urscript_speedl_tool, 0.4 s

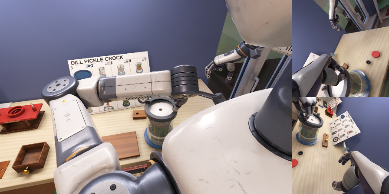R 326 405 627, 0 100 0, -91 0 41, 62, tips 14 8 124, 23 85 126, 6 85 125, -10 40 66, -22 39 60. L 104 413 441, -18 98 10, -34 3 -94, 0, tips 16 -39 124, 17 -56 125, 7 -45 63, -10 -43 56, -22 -41 51. Base. Camera 621, -1 63 78, 100 2 0

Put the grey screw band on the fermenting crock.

speedl(in_tool([0.000, 0.000, 0.000, 0.00, 0.00, 0.00]), a=5) # right
rq_move(91) # right
set_thumb([0.000, 0.000, 0.000]) # right
set_index([0.000, 0.000, 0.000]) # right
set_middle([0.000, 0.000, 0.000]) # right
set_ring([0.000, 0.000, 0.000]) # right
set_little([0.000, 0.000, 0.000]) # right
speedl(in_tool([0.002, 0.000, 0.008, 0.00, 0.00, 0.00]), a=5) # left
rq_move(254) # left
set_thumb([0.000, 0.000, 0.000]) # left
set_index([0.000, 0.000, 0.000]) # left
set_middle([0.000, 0.000, 0.000]) # left
set_ring([0.000, 0.000, 0.000]) # left
set_little([0.000, 0.000, 0.000]) # left
set_base([0.000, 0.000, 0.000])
